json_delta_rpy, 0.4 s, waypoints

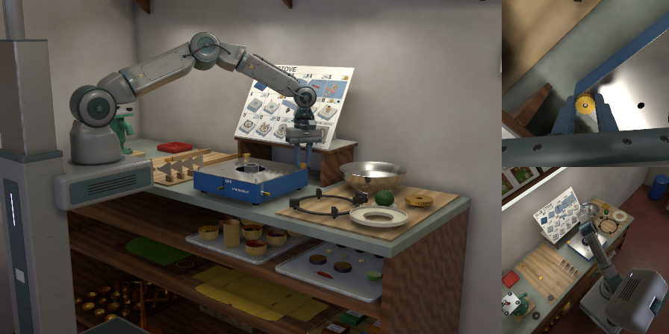R 616 -351 89, 0 1 -100, -84 54 1, 25. Base. Camera -855 -1404 508, 73 64 -23, 66 -75 0

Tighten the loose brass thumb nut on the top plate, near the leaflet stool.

{"arm": {"position": {"x": 1.3, "y": -0.3, "z": 0.9}, "rotation": {"roll": 0.0, "pitch": 0.0, "yaw": -0.5}, "grip": 0.33}, "base": {"forward": 0.1, "left": 0.0, "turn_left": 0.0}}
